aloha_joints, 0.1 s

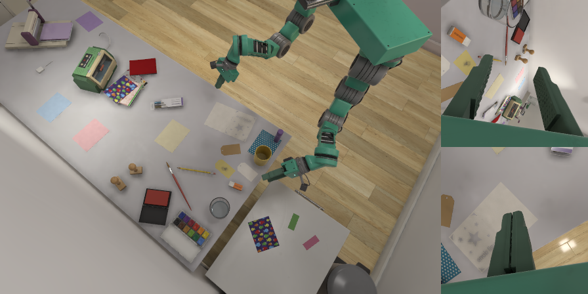R joints -22 1 51 79 39 -126 -127, 547 -37 1032, 49 10 -86, 19 -98 0, 0. L joints 39 -1 26 106 71 -100 87, 524 467 1067, 86 -12 -49, 49 -7 87, 55. Torso joints 272. Base. Camera 792 656 2072, -13 -35 -93, -93 36 0
[0.686, -0.009, 0.458, 1.849, 1.234, -1.748, 1.526, 0.53, -0.387, 0.019, 0.885, 1.383, 0.683, -2.206, -2.212, 0.00, 0.272, 0.000, 0.000, 0.000]

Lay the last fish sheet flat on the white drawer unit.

[0.686, -0.007, 0.458, 1.848, 1.234, -1.749, 1.526, 0.53, -0.388, 0.019, 0.885, 1.382, 0.683, -2.205, -2.211, 0.00, 0.272, 0.025, -0.050, 0.028]
